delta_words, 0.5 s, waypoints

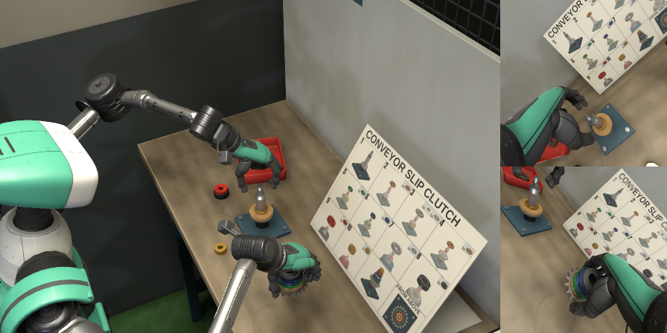R 18 1028 865, 0 100 0, 72 0 69, 70, tips 15 5 124, 21 90 125, 4 90 126, -13 83 121, -28 86 109. L -42 973 1118, 0 100 0, -97 0 -25, 54, tips 15 -13 124, 24 -81 125, 6 -82 126, -10 -40 60, -21 -39 54. Base. Camera 1117, -4 63 77, 100 6 0

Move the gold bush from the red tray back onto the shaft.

R left 27 up 71 away 93 tipaway 0 close 15t502537494i500477499m501488498r500498500 L left 62 up 3 away 79 cw 1 open 4t500502500i500498500m500498500r500500505l501500504 B500500500
